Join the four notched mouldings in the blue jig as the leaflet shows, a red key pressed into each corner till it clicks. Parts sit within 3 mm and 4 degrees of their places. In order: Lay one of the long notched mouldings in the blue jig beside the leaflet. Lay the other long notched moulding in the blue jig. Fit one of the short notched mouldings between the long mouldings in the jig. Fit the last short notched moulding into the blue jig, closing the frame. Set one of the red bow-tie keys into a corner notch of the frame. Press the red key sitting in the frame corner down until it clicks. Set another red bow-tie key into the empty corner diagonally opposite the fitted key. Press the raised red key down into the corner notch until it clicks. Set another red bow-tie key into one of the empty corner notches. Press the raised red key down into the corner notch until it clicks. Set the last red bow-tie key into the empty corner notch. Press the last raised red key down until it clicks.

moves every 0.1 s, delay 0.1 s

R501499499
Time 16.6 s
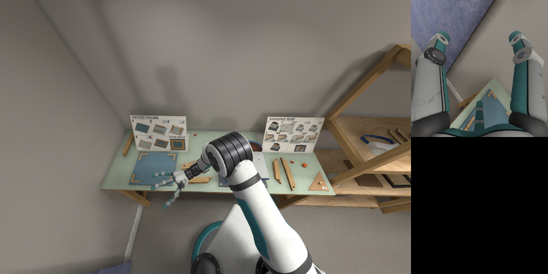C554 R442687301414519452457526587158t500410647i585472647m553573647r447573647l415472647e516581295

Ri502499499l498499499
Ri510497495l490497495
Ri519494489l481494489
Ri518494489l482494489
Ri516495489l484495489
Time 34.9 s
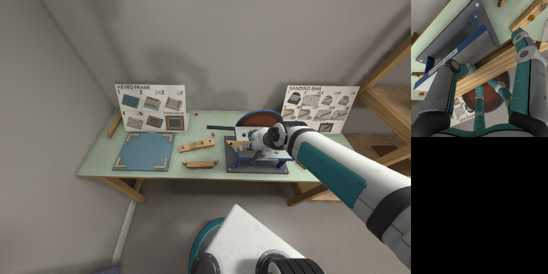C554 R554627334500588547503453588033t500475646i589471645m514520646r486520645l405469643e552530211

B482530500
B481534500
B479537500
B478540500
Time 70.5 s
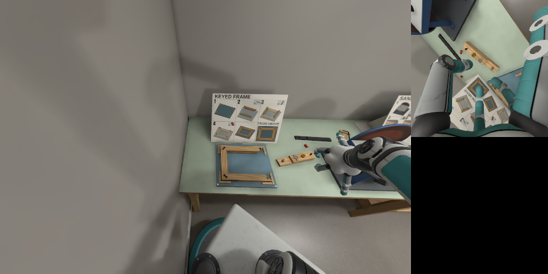C554 R623626313529588538405522523052t500466646i612463629m520527647r480527647l388463630e548530216

B515480500
B520474500
B524469500
B528463500
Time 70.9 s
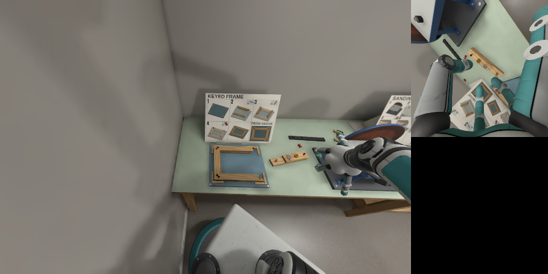C554 R624626312529588538405522523052t500466646i612463629m520527647r480527647l388463630e548530216

B531459500
B534455500
B537451500
B539448500
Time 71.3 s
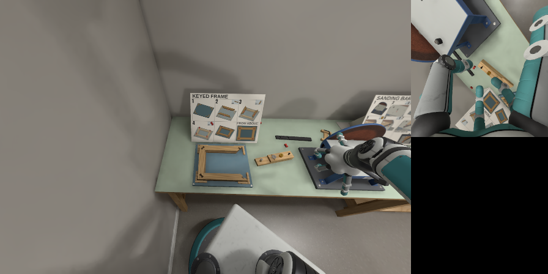C554 R623626313529588538405522523052t500466646i612463629m520527647r480527647l388463630e548530216

B541445500
B543443500
B544442501
B544442500
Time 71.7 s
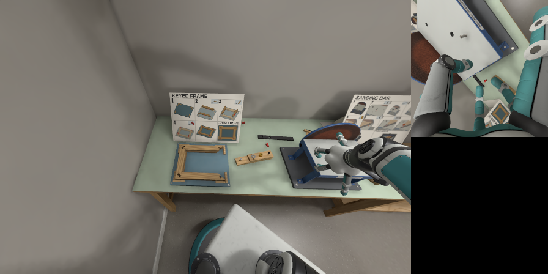C554 R623627313529588538405522523052t500466646i612463629m520527647r480527647l388463630e547530216

B543443500
B542444500
B541445500
B540447500
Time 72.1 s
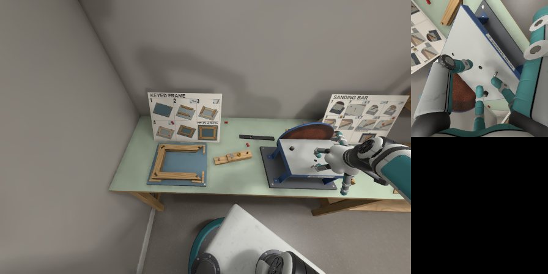C554 R623627313529588538405522523052t500466646i612463629m520527647r480527647l388463630e547530216

B538450500
B535454500
B532458500
B528462500
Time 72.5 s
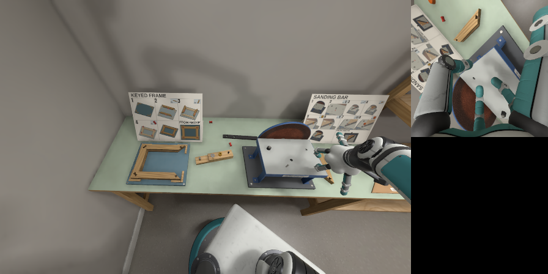C554 R623627313529588538405522523052t500466646i612463629m520527647r480527647l388463630e547530216

B524467500
B520473500
B516479500
B512485500
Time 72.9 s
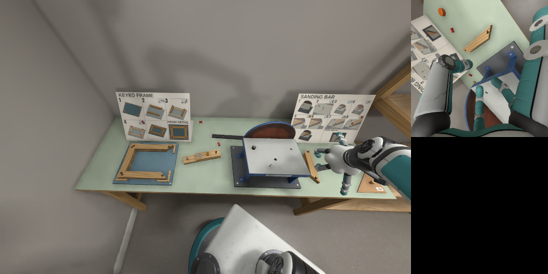C554 R623627313529588538405521523052t500466646i612463629m520527647r480527647l388463630e546530216

B507491500
hold
hold
hold
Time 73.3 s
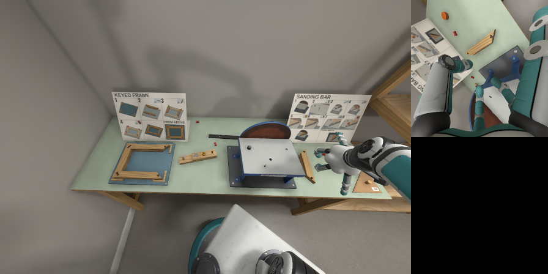C554 R623627313529588538405522523052t500466646i612463629m520527647r480527647l388463630e547530216

hold
hold
R511499511498500502500l499500499
R521500523495500504500t500501501
